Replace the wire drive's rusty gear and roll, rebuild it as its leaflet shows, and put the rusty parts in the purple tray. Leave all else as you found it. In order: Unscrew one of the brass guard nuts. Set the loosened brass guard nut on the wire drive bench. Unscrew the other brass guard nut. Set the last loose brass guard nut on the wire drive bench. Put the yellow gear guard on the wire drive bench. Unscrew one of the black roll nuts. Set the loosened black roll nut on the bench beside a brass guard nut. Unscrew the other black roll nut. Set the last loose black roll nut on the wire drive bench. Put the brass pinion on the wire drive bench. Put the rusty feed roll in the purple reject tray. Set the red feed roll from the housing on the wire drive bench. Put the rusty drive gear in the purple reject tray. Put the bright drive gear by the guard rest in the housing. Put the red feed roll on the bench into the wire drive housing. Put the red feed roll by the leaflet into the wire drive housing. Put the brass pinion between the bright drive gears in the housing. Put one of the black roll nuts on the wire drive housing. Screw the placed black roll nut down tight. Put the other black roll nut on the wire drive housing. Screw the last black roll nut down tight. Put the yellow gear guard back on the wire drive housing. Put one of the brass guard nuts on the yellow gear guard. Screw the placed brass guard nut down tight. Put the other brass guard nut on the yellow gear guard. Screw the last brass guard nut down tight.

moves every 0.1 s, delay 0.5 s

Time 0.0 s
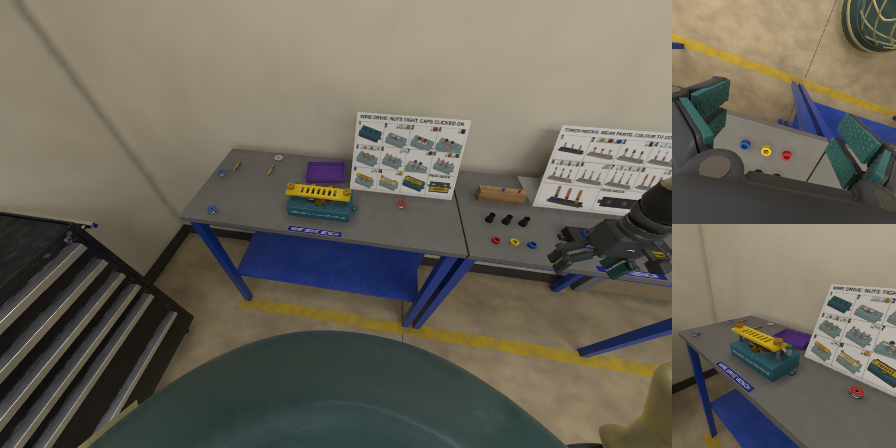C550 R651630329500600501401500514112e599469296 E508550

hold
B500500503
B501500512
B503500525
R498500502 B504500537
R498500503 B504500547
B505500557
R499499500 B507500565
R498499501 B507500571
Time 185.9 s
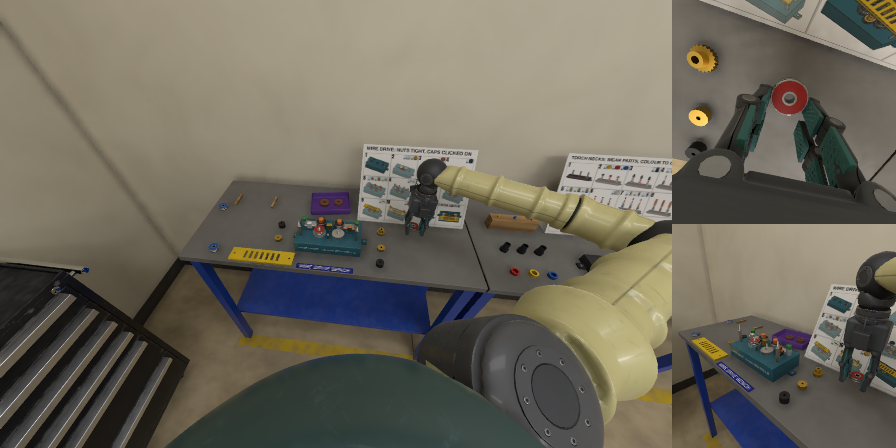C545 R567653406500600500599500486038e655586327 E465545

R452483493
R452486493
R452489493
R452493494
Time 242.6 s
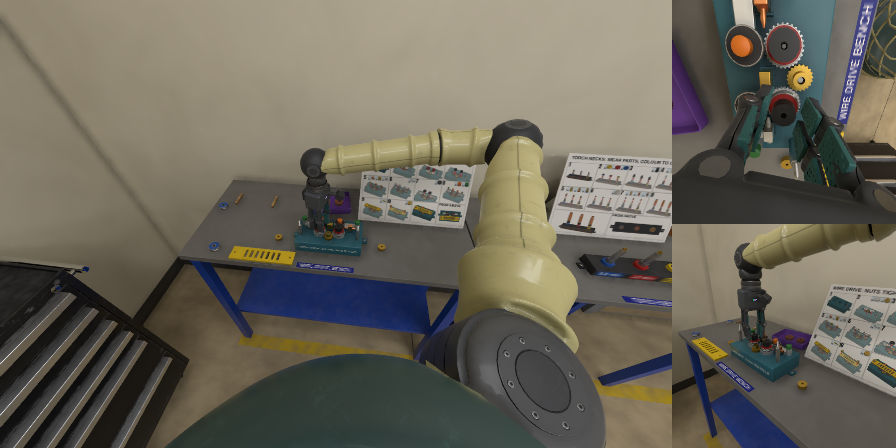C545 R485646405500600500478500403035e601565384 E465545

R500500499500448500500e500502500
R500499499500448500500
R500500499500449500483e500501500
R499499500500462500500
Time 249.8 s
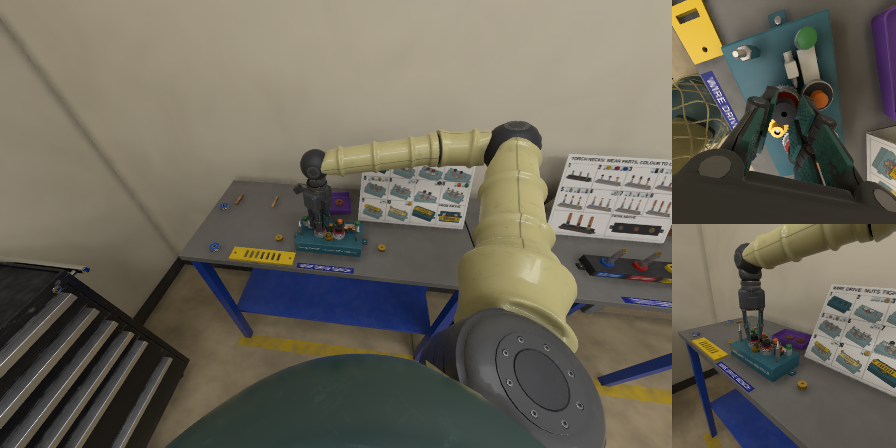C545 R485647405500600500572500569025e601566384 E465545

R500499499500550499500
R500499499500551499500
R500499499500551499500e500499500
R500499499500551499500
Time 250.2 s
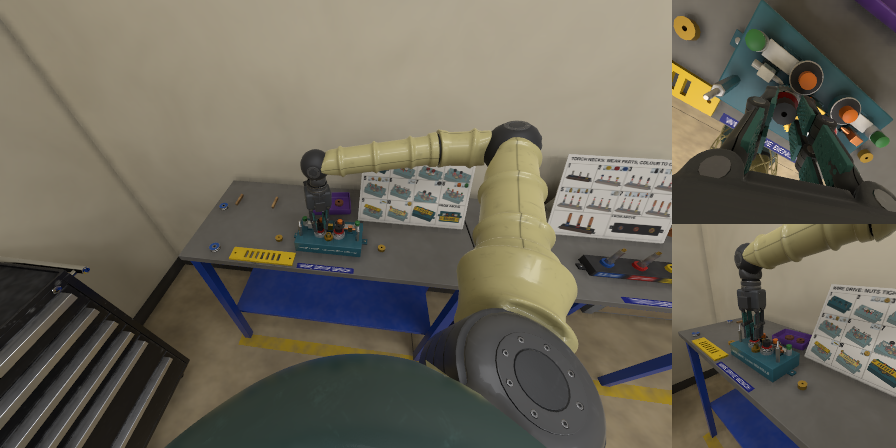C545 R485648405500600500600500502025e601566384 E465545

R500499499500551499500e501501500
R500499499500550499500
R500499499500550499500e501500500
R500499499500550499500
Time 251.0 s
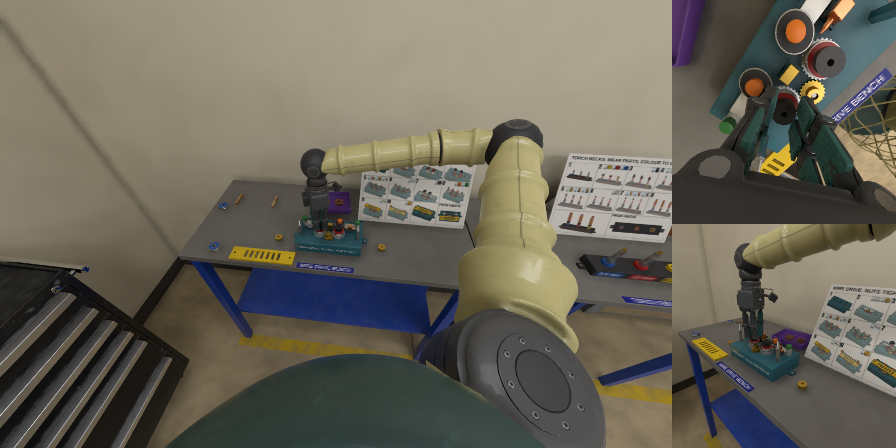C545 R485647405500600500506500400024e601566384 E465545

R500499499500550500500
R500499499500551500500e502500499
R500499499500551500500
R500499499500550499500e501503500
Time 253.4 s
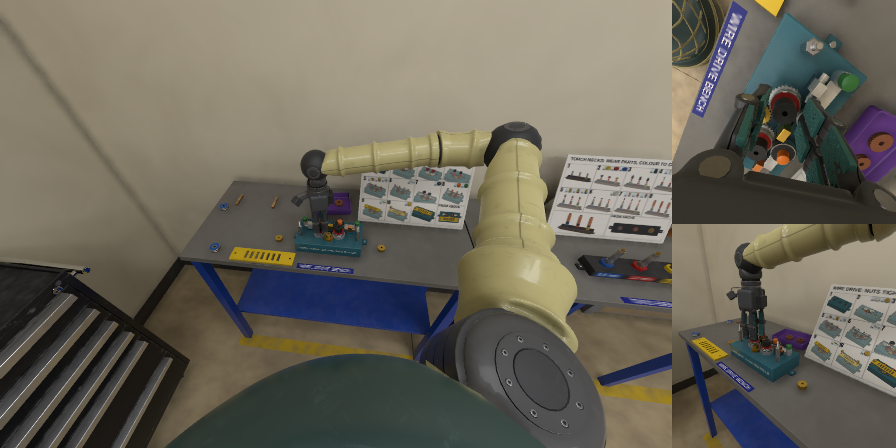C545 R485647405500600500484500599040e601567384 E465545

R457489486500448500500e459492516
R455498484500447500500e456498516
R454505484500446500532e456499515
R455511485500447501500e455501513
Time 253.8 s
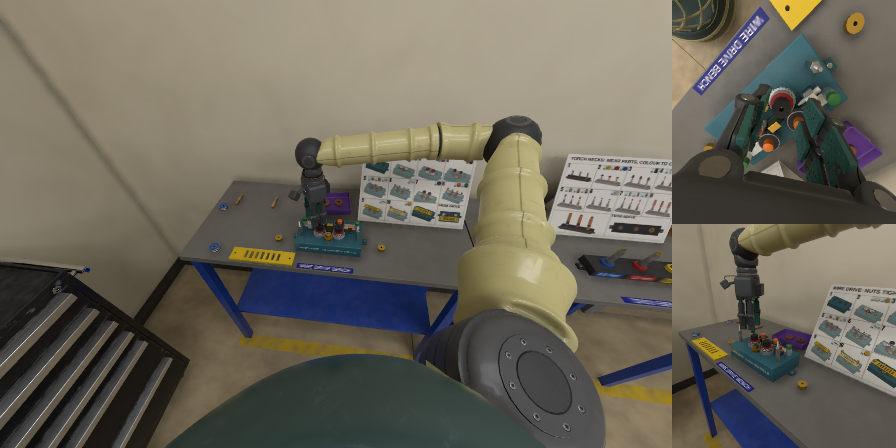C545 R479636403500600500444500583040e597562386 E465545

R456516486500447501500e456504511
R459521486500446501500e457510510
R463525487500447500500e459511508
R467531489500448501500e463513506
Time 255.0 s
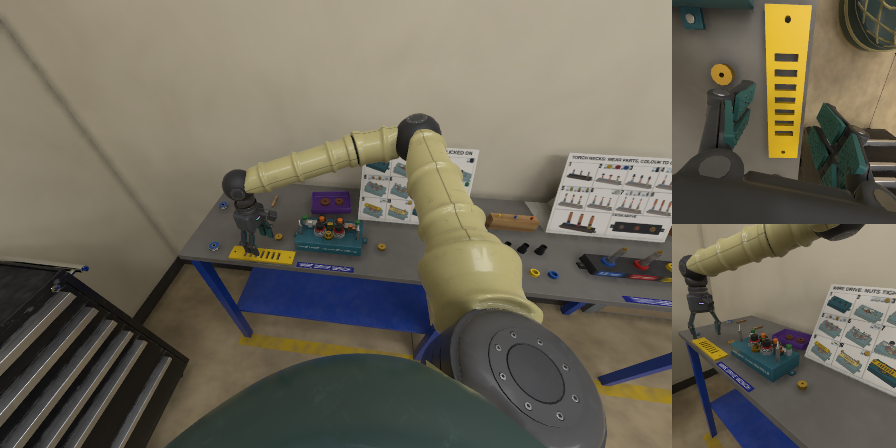C545 R433657388501600500472500404072e549571398 E465545

hold
R500506500
R500512500
R500515500
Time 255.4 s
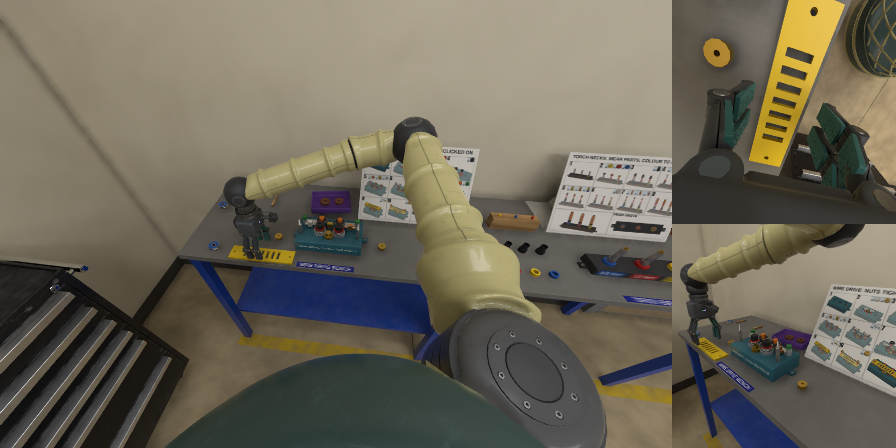C545 R433659388500600500487500401072e548570398 E465545

R499515499
R499513499e498509501
R500509499500500500472
R501505500
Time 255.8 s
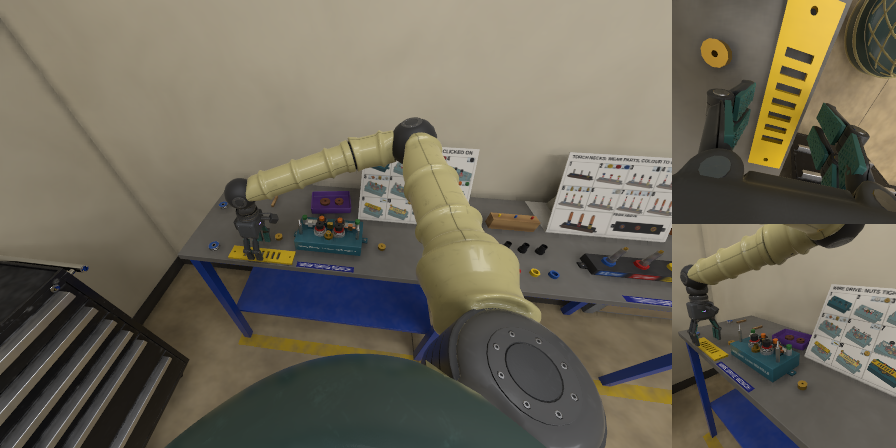C545 R433661388500600500486500401072e548571398 E465545

hold
hold
hold
hold
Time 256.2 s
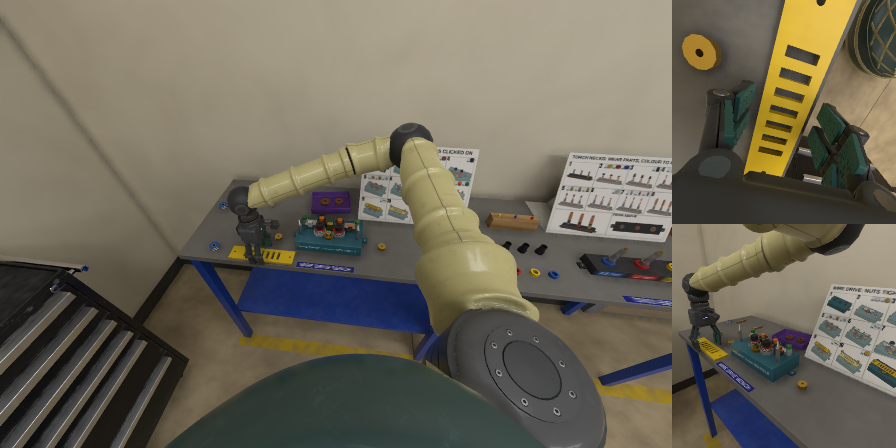C545 R433668388500600500486500401071e547574399 E465545

R499489500
R500477500
R501466500e505484499
R504460500e510484499
R512456502e519483498
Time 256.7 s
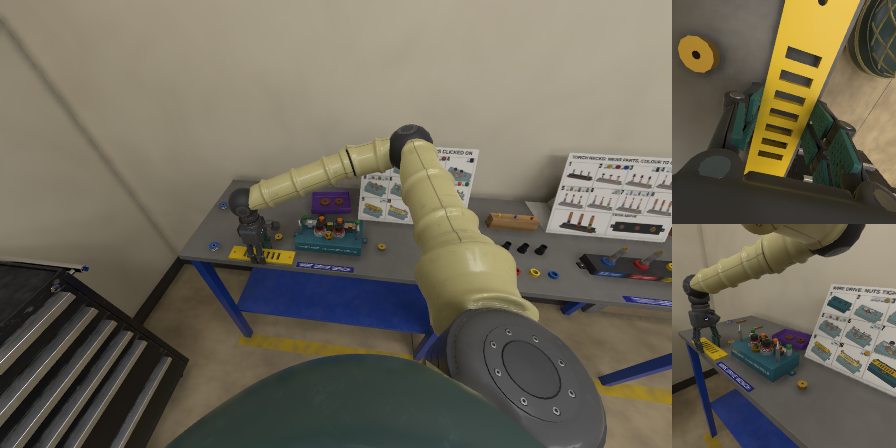C545 R433668388500600500486500401054e547574399 E465545

R521454505e527478496
R533462506e536483494
R540466508e543487492
R546475510e547493490
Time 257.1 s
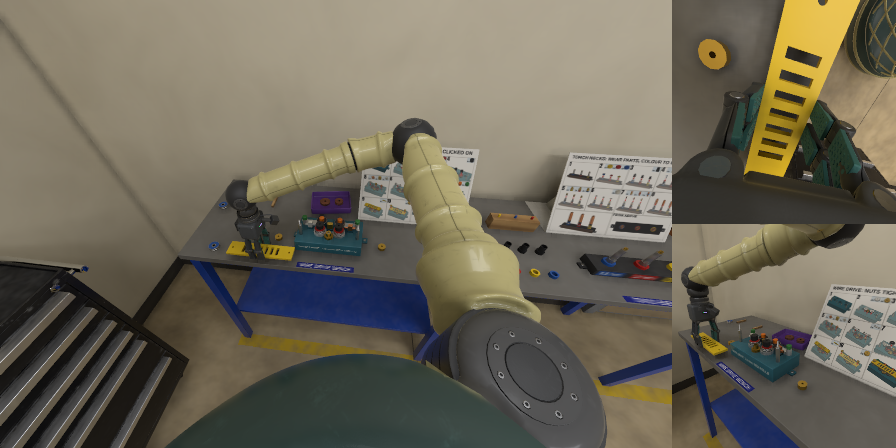C545 R433656388500600500486500401054e550567398 E465545

R549482510500500499500e550498488
R551488510
R552493510
R553497511e553505480
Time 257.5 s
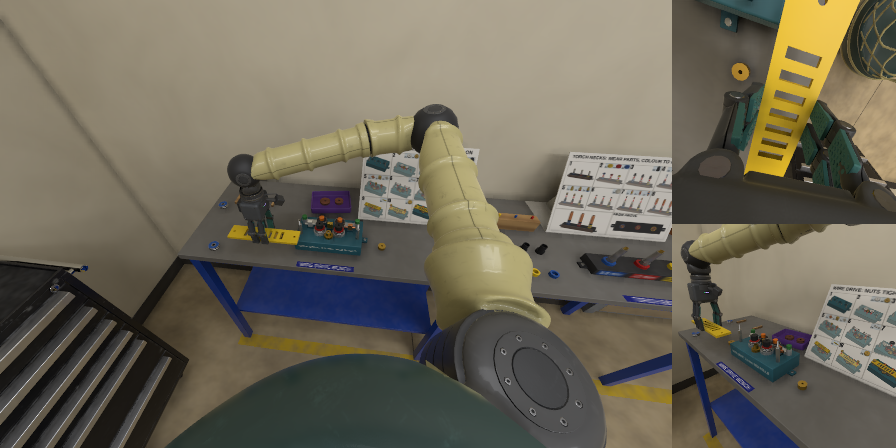C545 R445639391499600500486500401054e566560396 E465545

R551501510e547511480
R545504509
R537506507
R525507505
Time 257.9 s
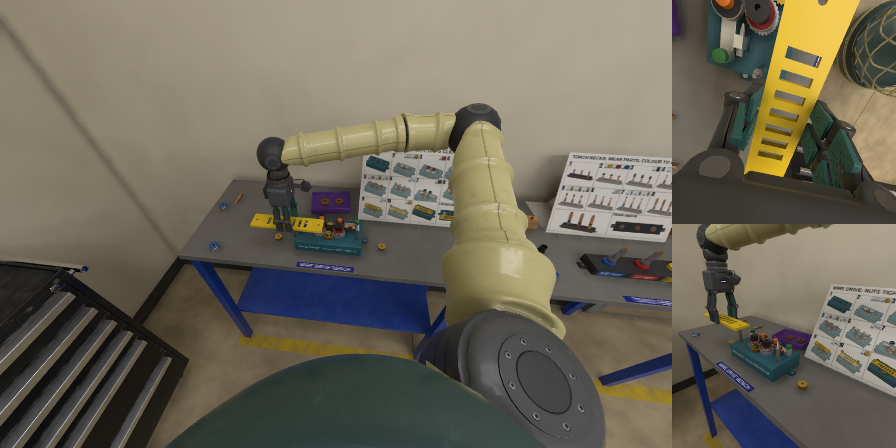C545 R466632395500600500486500401054e588560389 E465545

R515506503
R507504501
hold
hold
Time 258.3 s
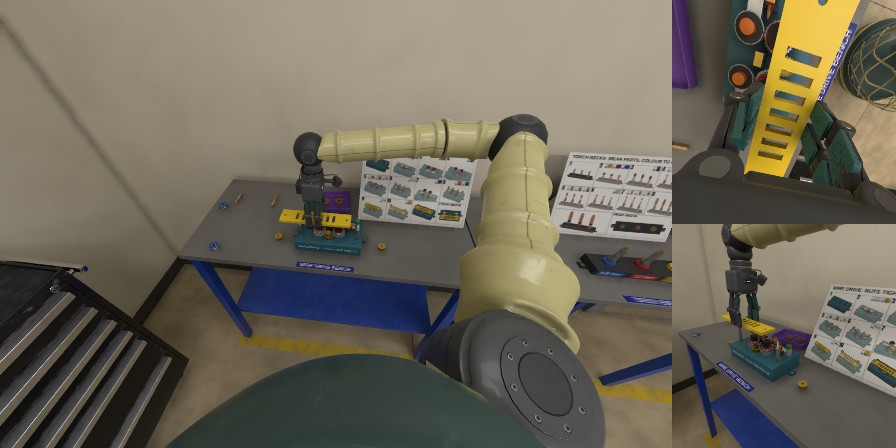C545 R487633399500600500486500401054e607564380 E465545

hold
R499503500
R499506500
R499508499
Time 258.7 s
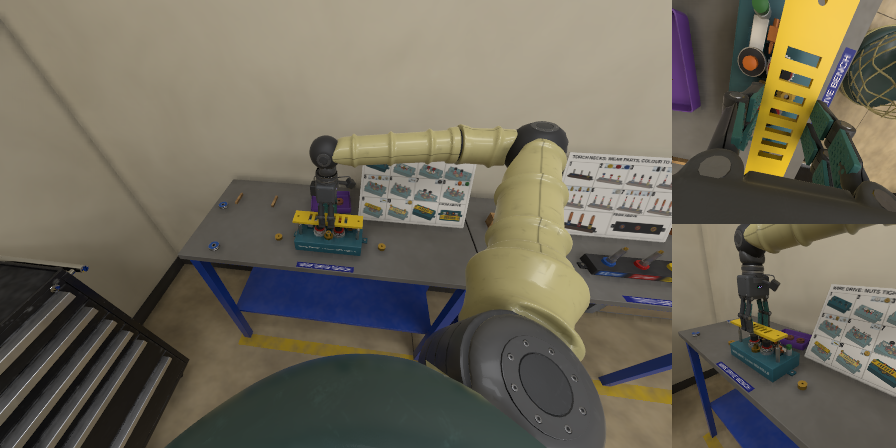C545 R493636400500600500486500401054e610565378 E465545

R499508499
R499509499
R500508500
R500508500
R500507499
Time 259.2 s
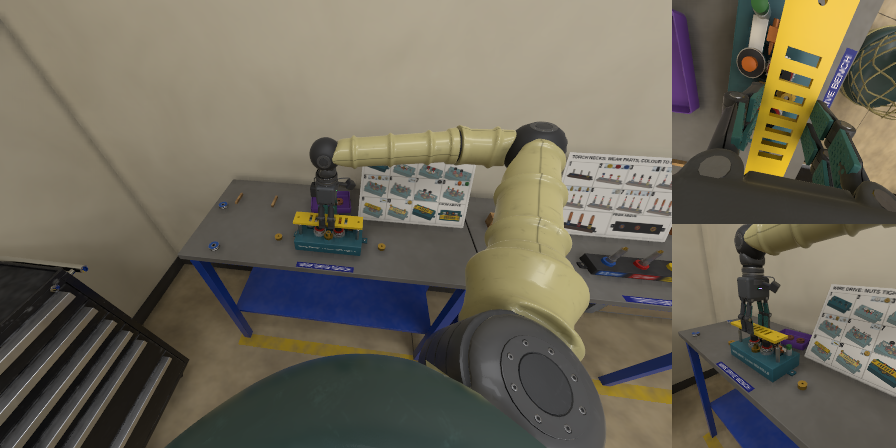C545 R493637400500600500486500401054e610565379 E465545

R499503499
hold
hold
R500501500
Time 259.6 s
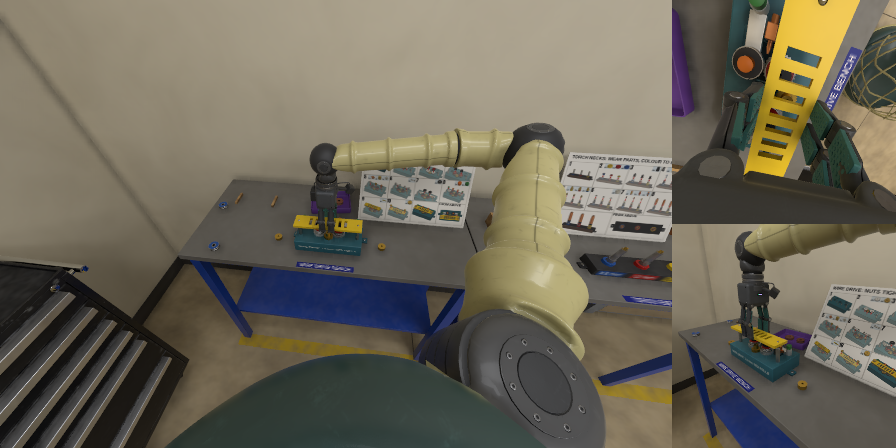C545 R493641400500600500486500401054e609566379 E465545

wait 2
R500501500500500500515
R500501500500500500514
hold
R499500499
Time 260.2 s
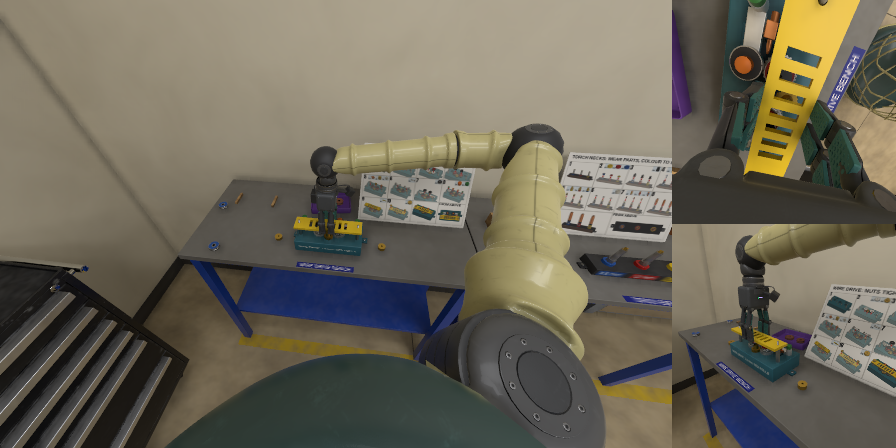C545 R493643400500600500486500401054e609566379 E465545

R499495499
R499487499
R495481500500495500500e498497501
R487479501500488500500e489497506
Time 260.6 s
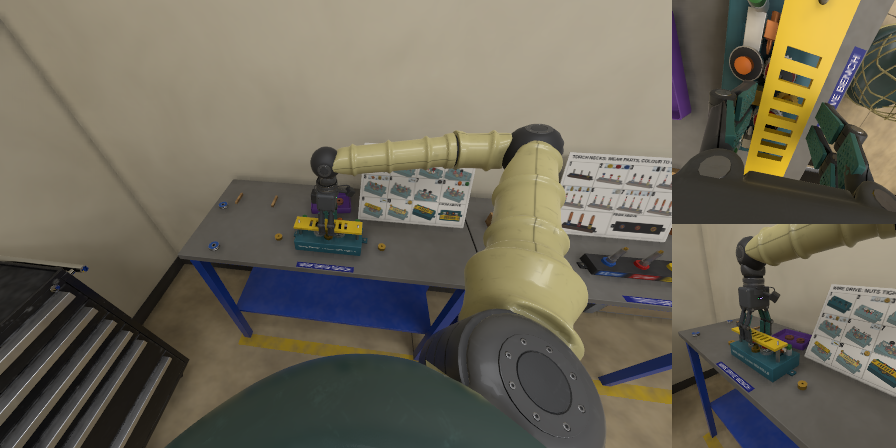C545 R493643400500600500486500401068e609566379 E465545

R475479504500480500500
R463480506500474500500
R456484506500471500500
R452489507500470500500e453491520
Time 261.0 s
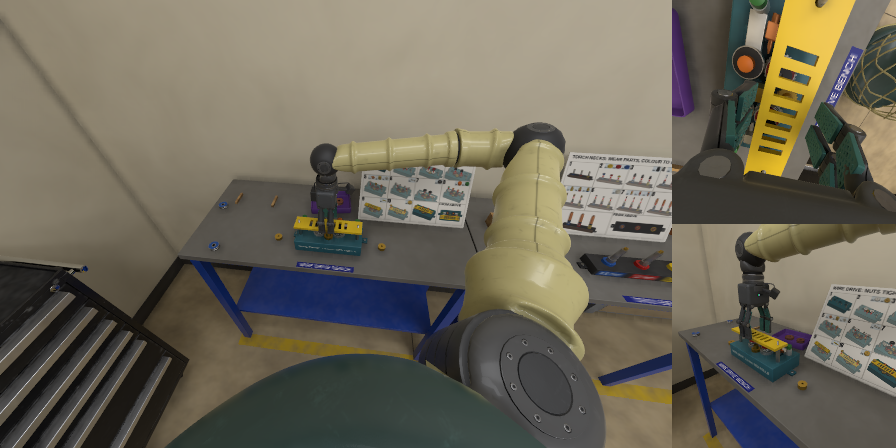C545 R492638400500600500489500401068e609565379 E465545

R451496508500470500476e451497519
R451504508500470500500
R455515506501470501500
R460525505501470501500
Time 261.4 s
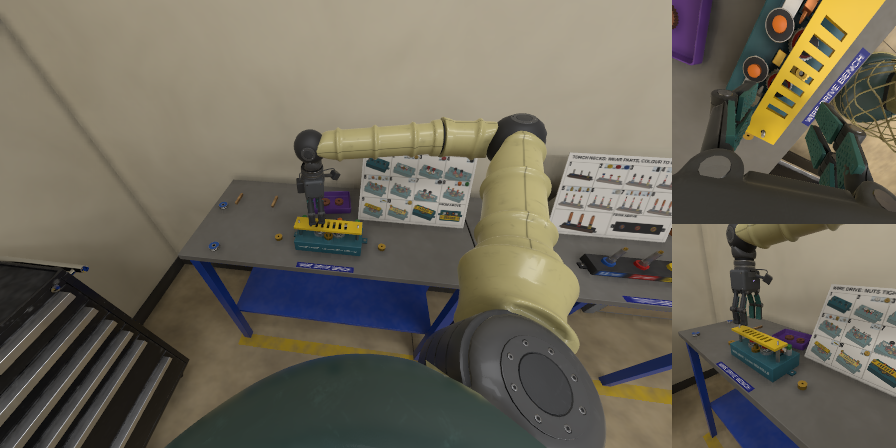C545 R478631403500600499525499403068e596561386 E465545

R468534504500470501500e468515509
R476541504500471501500e475521507
R485542503501474501500e483521505
R493537501501477501500
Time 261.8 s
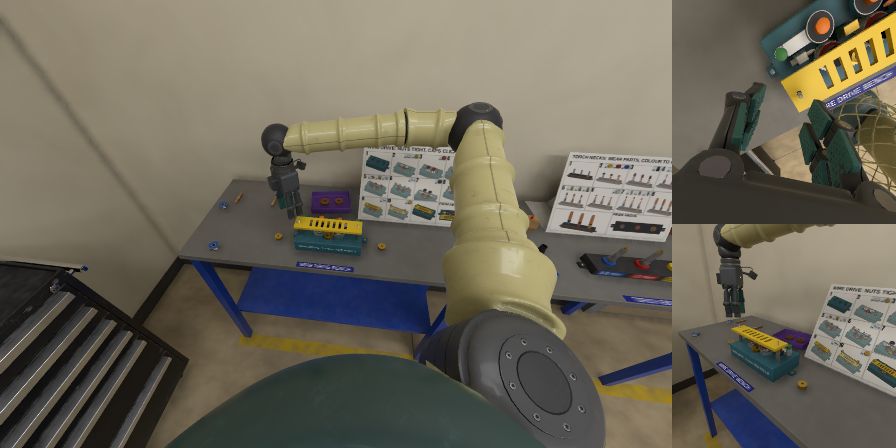C545 R457632406501600499566499425044e575559393 E465545

R497529499500482501500
R500522499500488501500
R500512500501493501500
hold
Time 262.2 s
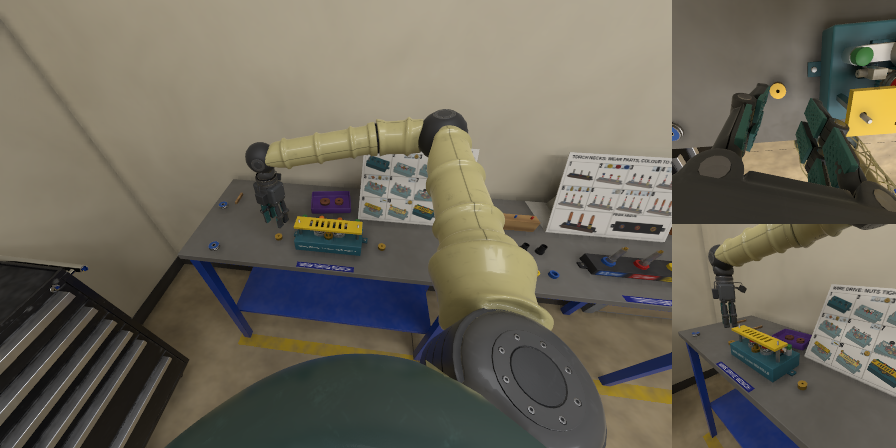C545 R446649408501600499592499460044e562568397 E465545

R500500499
R500500499500500500500
hold
hold
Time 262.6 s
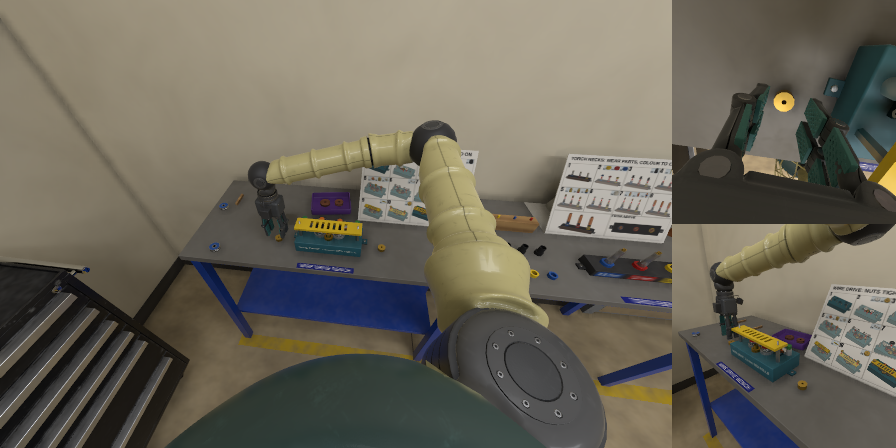C545 R445659408500600500598500479044e560572397 E465545

hold
R499505500
R499511500
R499515500
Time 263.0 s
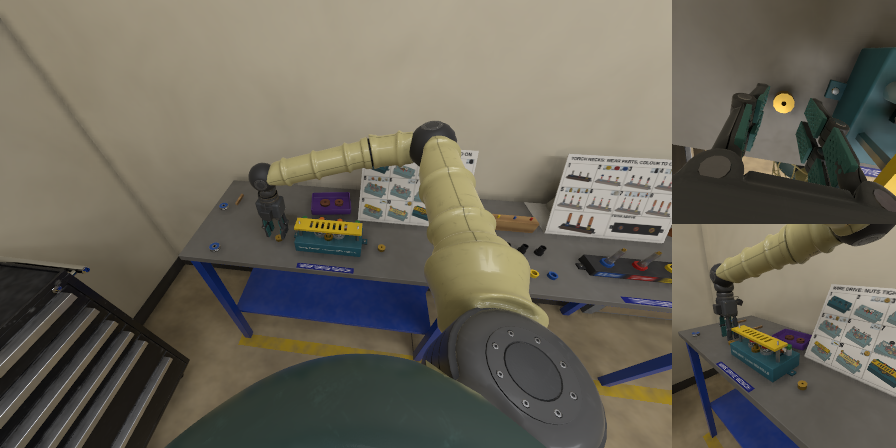C545 R445660408500600500598500480044e561572397 E465545

R500515499
R500513499
R500510499500500500474
R500506499
hold
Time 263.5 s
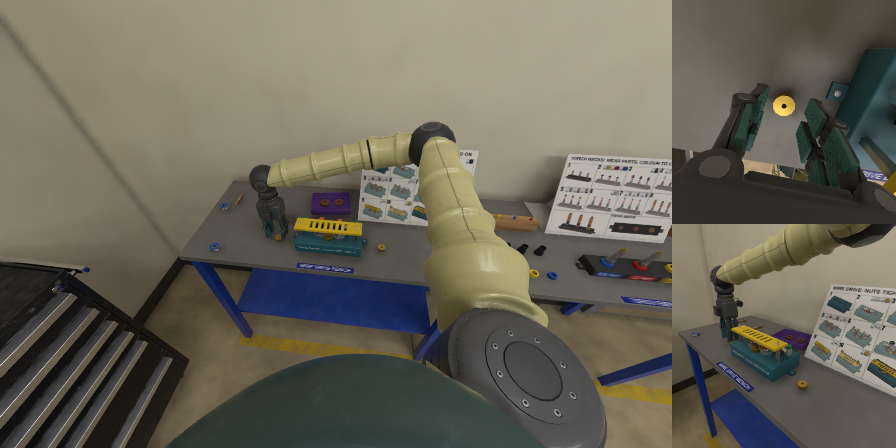C545 R445663408500600500598500480044e560573397 E465545

hold
hold
hold
R499490500e503499500
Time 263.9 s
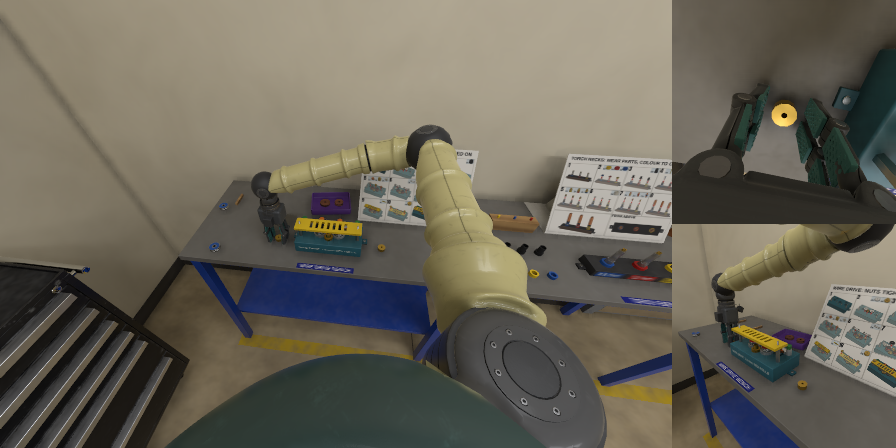C545 R445668408500600500598500480037e559575397 E465545

R500479500500499500500e505496500
R500470499500492500500e506489499
R500465499500482500500e505485499
R504460499500470500500e509483498
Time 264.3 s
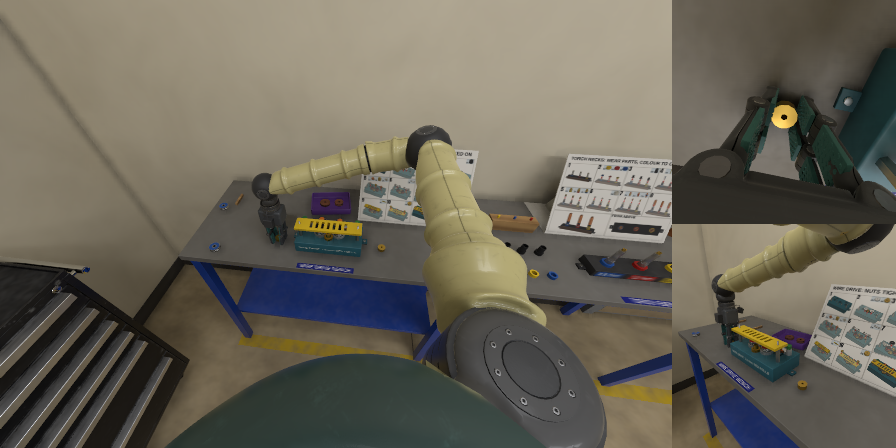C545 R445669408500600500598500480024e559575397 E465545

R508454499500460500500e513481497
R515455496499456500500e520481495
R522459495499455500500e524485494
R530470493500457500500e532492492
